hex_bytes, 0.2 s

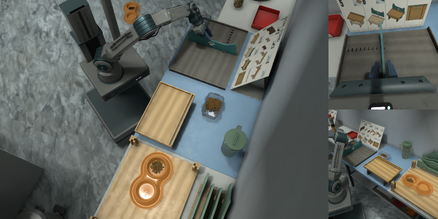R 223 1400 1065, 58 77 -26, -40 0 -92, 22. Base. Camera 1502, -3 92 39, 100 4 0

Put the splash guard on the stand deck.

7FA80090E800800800CD8800800800
